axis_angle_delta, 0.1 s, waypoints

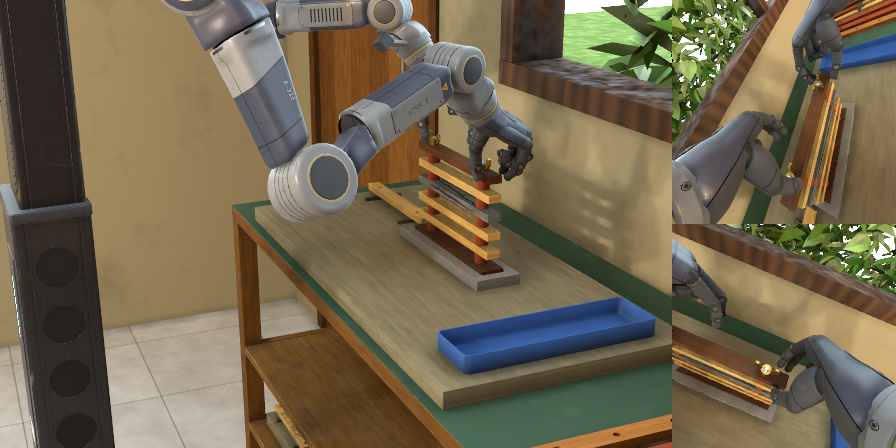R 561 -124 218, 1 34 -94, 100 -3 0, 34, tips 15 23 124, 23 71 126, 6 72 125, -10 40 67, -21 39 60. L 578 54 238, 0 0 -100, -68 73 0, 70, tips 15 -4 124, 23 -90 125, 6 -89 125, -10 -40 66, -21 -39 60. Base. Camera -256 -1491 675, 35 88 -32, 93 -38 -2

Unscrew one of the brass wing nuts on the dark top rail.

right position: 0.0 0.2 -0.6; rotation: 0.71 0.02 -0.70 0.1; gripper: 3.4; thumb: 0.0 0.0 0.0; index: 0.0 0.0 0.0; middle: 0.0 0.0 0.0; ring: 0.0 0.0 0.0; little: 0.0 0.0 -0.1
left position: -0.1 0.0 -0.8; rotation: 0.08 0.99 0.09 0.4; gripper: 7.0; thumb: 0.0 0.1 0.0; index: 0.0 0.0 0.0; middle: 0.0 0.0 0.0; ring: 0.0 0.0 -0.1; little: 0.0 0.0 0.0
base: 0.0 0.0 0.0
